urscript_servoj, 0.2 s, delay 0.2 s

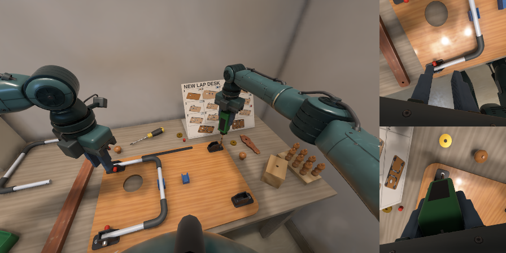R joints 85 11 -82 37 82 -90 70, 635 -159 191, 0 0 -100, -71 -71 0, 42. L joints 113 61 -105 128 102 -88 -133, 345 226 274, -1 0 -100, -32 -95 1, 28. Torso joints 395. Base. Head 0 40. Camera 113 0 593, 77 0 -64, 0 -100 0
servoj([1.4749, 0.1927, -1.4394, 0.6396, 1.4226, -1.5660, 1.2249]) # right
rq_move(158) # right
servoj([1.9670, 1.0687, -1.8258, 2.2414, 1.7852, -1.5289, -2.3244]) # left
rq_move(189) # left
set_torso([0.395])
set_base([0.000, 0.000, 0.0000])
set_head([-0.0003, 0.6988])

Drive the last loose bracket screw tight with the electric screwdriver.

servoj([1.4640, 0.1937, -1.4406, 0.6393, 1.4211, -1.5529, 1.2243]) # right
rq_move(181) # right
servoj([1.9665, 1.0663, -1.8258, 2.2377, 1.7862, -1.5292, -2.3258]) # left
set_base([0.000, 0.000, 0.0001])
